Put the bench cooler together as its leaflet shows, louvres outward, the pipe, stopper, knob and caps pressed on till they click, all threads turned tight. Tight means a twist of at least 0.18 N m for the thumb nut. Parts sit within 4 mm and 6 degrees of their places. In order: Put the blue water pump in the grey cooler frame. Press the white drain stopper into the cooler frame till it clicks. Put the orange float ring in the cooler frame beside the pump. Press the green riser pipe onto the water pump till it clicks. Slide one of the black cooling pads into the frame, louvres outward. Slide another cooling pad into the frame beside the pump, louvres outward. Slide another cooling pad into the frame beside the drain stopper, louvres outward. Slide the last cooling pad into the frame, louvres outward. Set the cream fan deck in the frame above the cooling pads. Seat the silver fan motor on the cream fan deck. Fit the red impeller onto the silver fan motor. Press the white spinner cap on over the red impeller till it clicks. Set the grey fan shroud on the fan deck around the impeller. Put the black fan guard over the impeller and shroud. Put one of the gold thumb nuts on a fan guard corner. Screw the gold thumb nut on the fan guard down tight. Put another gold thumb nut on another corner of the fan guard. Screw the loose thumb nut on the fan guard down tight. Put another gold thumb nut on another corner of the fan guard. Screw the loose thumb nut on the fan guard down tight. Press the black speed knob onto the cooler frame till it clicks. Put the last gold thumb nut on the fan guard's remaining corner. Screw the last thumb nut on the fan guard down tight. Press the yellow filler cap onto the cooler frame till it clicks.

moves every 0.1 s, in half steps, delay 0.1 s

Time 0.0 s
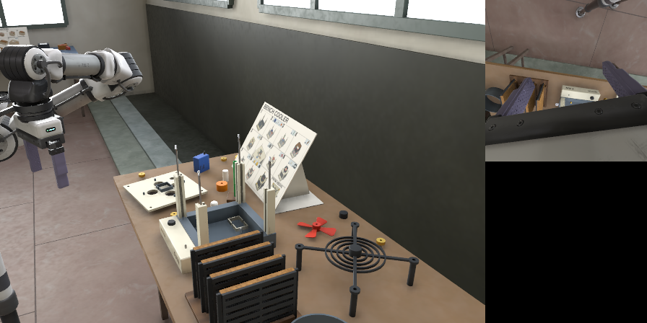C523 R399594447499600500425499566110e419557532

hold
R500494500
R500480500e500482500
R500464500e500464500
R500452500e500452500
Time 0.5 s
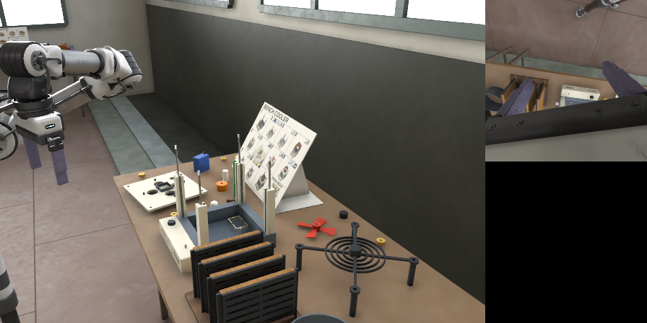C523 R399589447499600500425499566110e419553532

R500450500e500452500
R500452500e500452500
R500464500e501458502
hold
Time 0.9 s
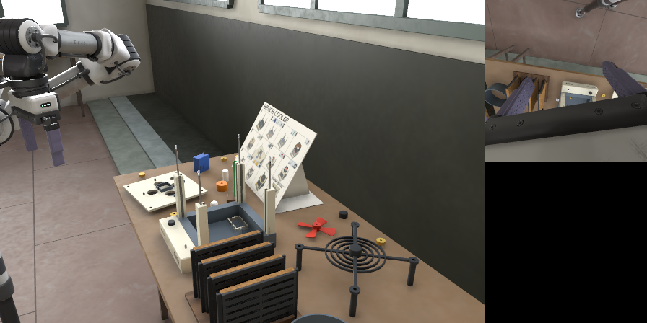C523 R399580447499600500425499566110e419543532

R500496500
hold
hold
hold
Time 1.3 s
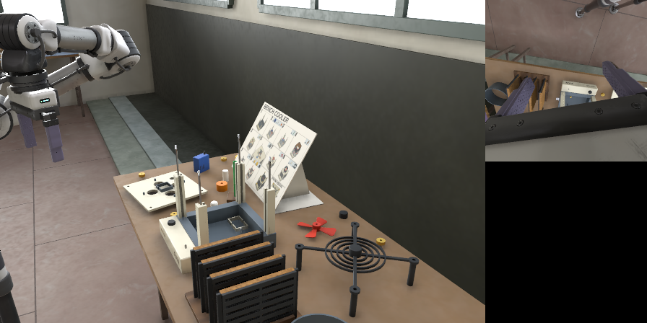C523 R399580447499600500425499566110e419543532

hold
B505504493
B516510479
B529517462
B540523448
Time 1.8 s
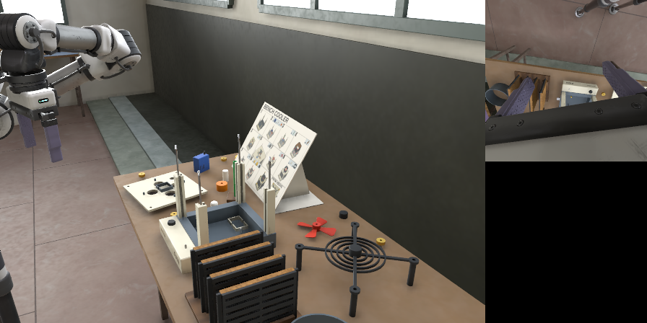C523 R399579447500600501428499569110e423542532

B548528437
B554531431
B555531429
B553530432
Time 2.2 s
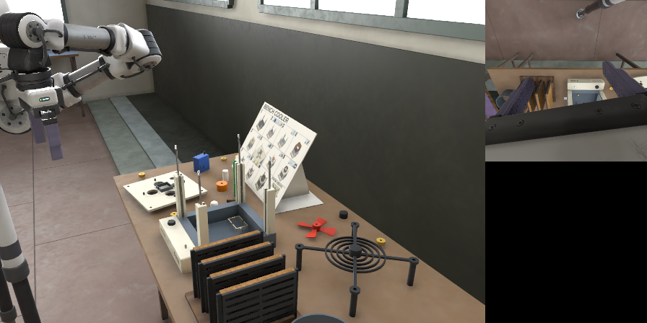C523 R401579452500600500441499581110e440542531

B547527439
B538522450
B526516464
B514508481
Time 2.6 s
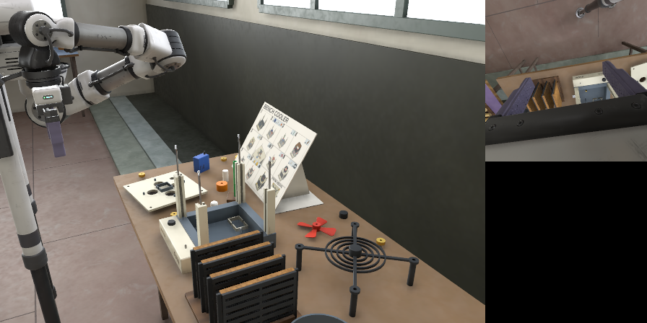C523 R403580456499600500455499589110e453542527

hold
hold
hold
hold
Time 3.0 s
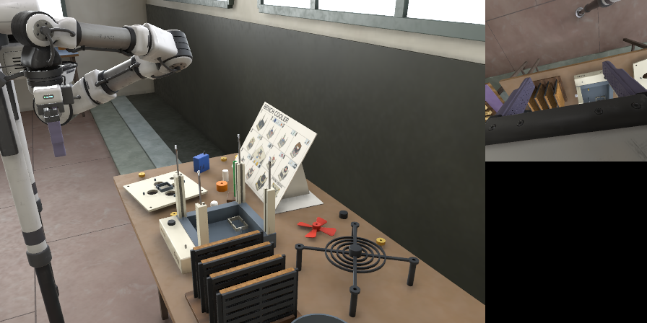C523 R403580456500600501457499590110e454543527

hold
hold
hold
R504500512
R510500525
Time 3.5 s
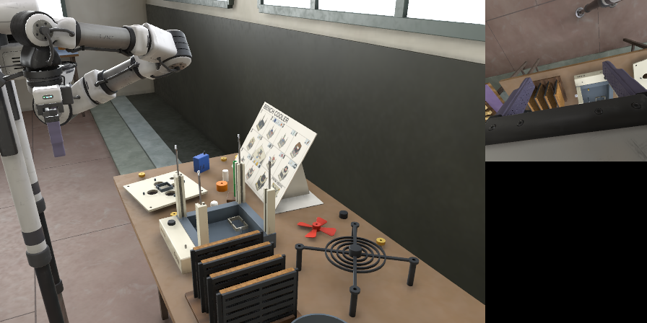C523 R403580456500600500457499590110e454543528

R520504548
R530510568
R538516587e503522607
R544518598e492518629
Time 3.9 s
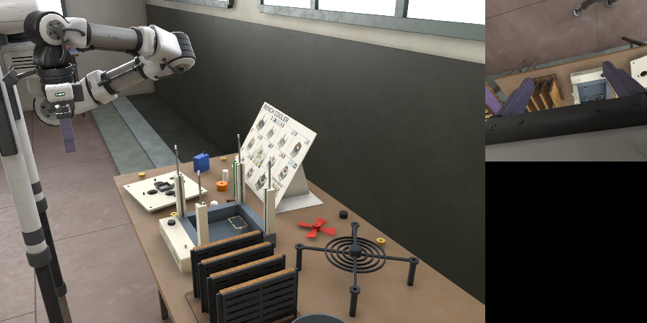C523 R408581467500600500457500590110e456547543

R546520604e476512641
R544522605e461512645
R544522605501492502500e441506648
R544522605501484502500e430514644
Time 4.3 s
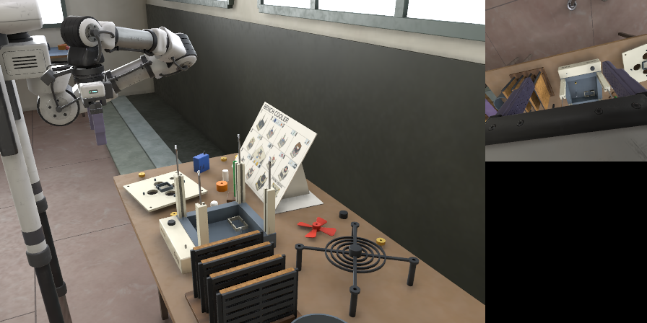C523 R417585488500600500457500590110e448550573

R543522603502476499500e415508638
R543524603502472499500e396502630
R540526606503468500500e386506620
R537530606501466502500e378510607
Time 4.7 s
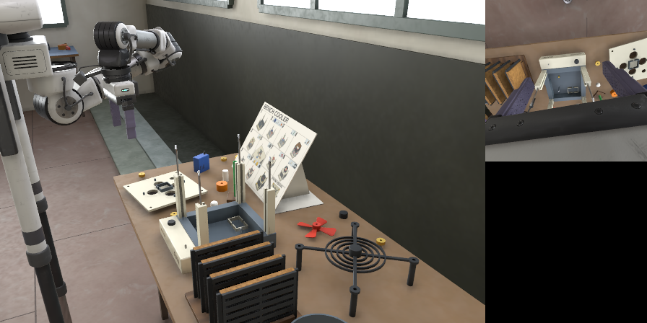C523 R426590510499600500442500581110e428552600

R536532604500462500500e375512591
R534532605502460499500e377518579
R530534606502458499500e373510562
R527538606502458499500e377512548
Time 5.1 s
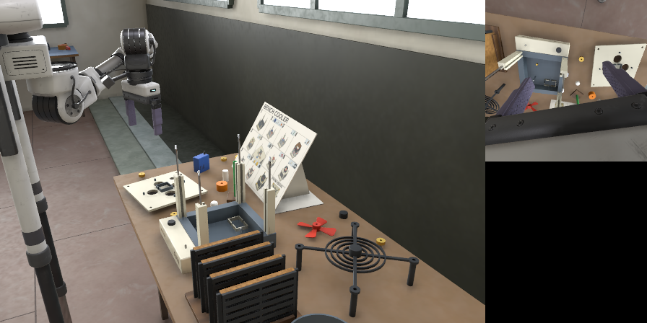C523 R432597531499600499422500563110e402555617

R524540605502456499500e387522538
R522542605502454499495
R520544606502452499500
R517546606502452499491
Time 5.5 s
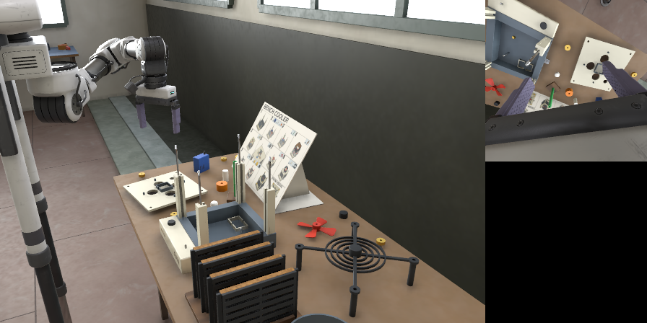C523 R437605552499600499406500535110e380561623

R516548604501452502500
R515548603501452502497
R515548603502452499500
R514546606502452499497
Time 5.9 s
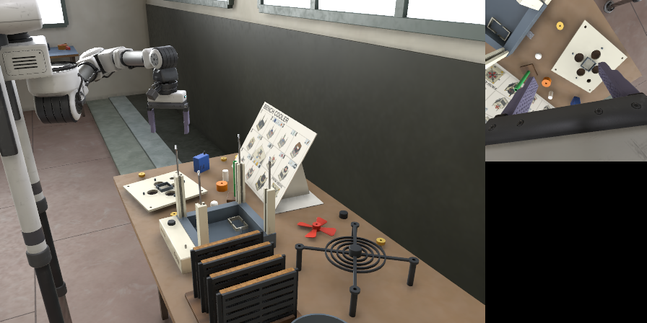C523 R440615573499600499400499502098e365568625

R514546606502452499500
R516546604503454500496
R515546603503456500500
R516544604502458499497
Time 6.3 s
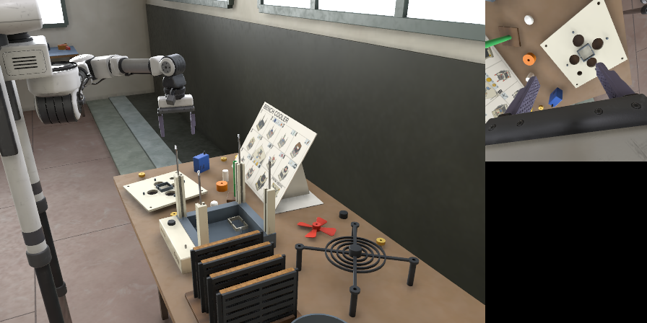C523 R443624595499600499405499469091e358572624

R516544604502458499500
R516544604502460499496
R516544604502464499500
R516544604502466499497
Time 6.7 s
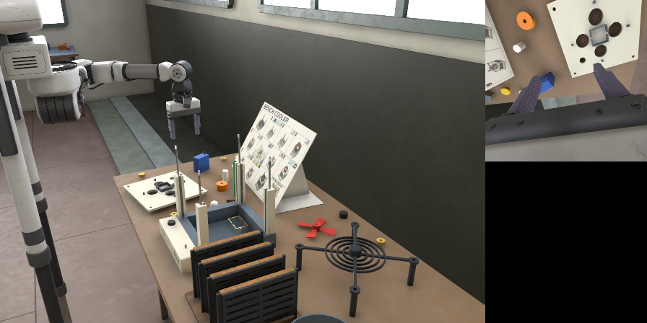C523 R446634616500600499418499443084e356577624

R518544603502470499500
R519544602502474499497
R517546599503480500500
R516544589503486500500e532528502
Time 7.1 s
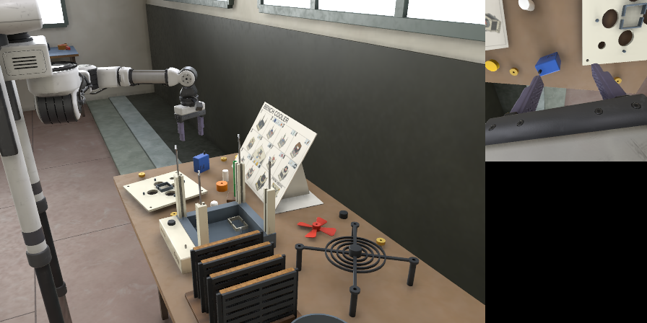C523 R449643637500600499431499427078e361581625

R513540569502492499500
R510534545
R509528524
R506522508
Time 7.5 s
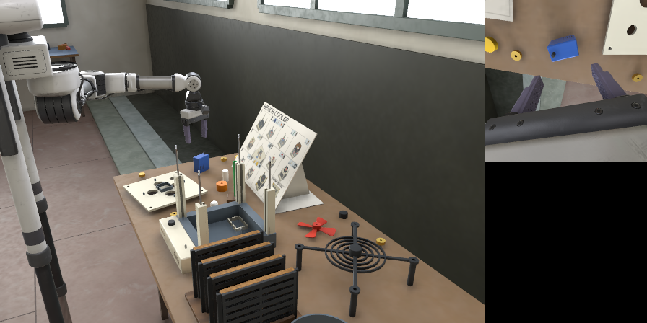C523 R450651650500600499435499424078e365585625

R503512500
hold
hold
R505502493
